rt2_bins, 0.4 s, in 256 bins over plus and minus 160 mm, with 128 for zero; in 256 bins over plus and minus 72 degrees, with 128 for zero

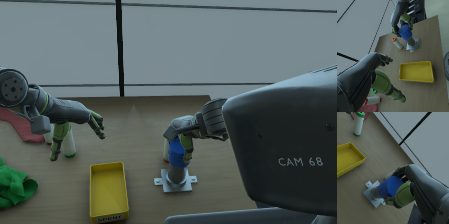R 432 43 138, -1 -1 -100, 94 33 -1, 53, tips 16 14 124, 22 82 126, 4 83 126, -12 76 122, -28 78 109. L 403 294 206, 1 0 -100, -57 82 0, 96, tips 15 12 123, 21 -106 124, 4 -106 125, -13 -107 122, -28 -104 102. Base. Camera -54 178 671, 77 -15 -63, -13 -99 8

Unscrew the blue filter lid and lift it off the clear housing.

0 127 128 130 128 128 191 154 127 127 129 128 128 128 129 128 128 128 125 127 128 128 128 128 128 128 128 128 128 0 128 128 128 128 128 128 128 128 128 128 128 128 128 128 128 128 128 128
